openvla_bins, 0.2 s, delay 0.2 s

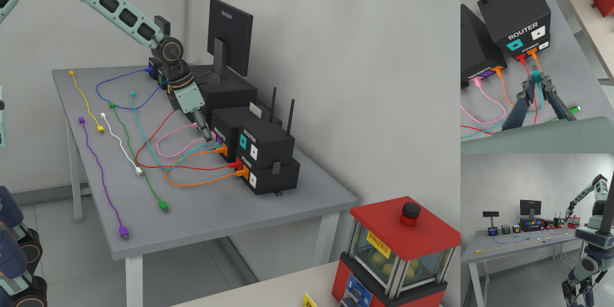R -58 -38 1259, 35 78 51, 24 46 -86, 15. Base. Camera 1547, 8 -89 -46

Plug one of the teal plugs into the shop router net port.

139 130 138 128 121 124 0 128 128 128
